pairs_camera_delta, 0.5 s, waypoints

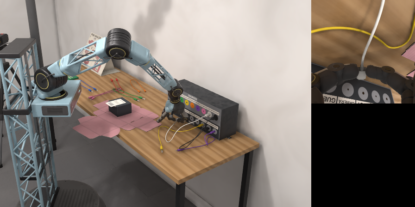R 125 104 2292, 8 69 72, -94 -20 29, 10, tips 0 -19 159, 30 104 173, 0 14 161, -30 94 176. Base. Camera 1112, 0 -91 -42

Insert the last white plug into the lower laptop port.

position x=+16 y=+2 z=-20 rotation rx=-0.2 ry=+10.1 rz=+4.4 grip=-10 thumb thumb_x=+0 thumb_y=+12 thumb_z=-7 index index_x=+0 index_y=+5 index_z=-3 middle middle_x=+0 middle_y=-18 middle_z=-11 ring ring_x=+0 ring_y=+1 ring_z=+0 | base forward=+0 left=+0 turn_left=+0.0
